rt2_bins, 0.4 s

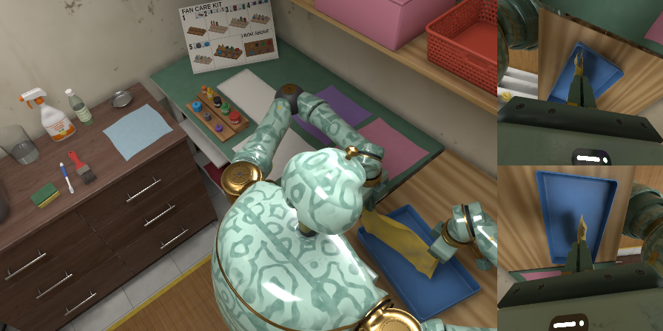R 388 -147 198, -1 14 -99, -100 -10 0, 2. L 367 64 197, 2 -16 -99, 100 9 0, 2. Base. Camera -167 -306 1237, 27 55 -79, 79 -59 -14

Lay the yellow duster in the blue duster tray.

0 113 120 124 128 128 109 255 130 117 122 128 128 104 255 128 128 128
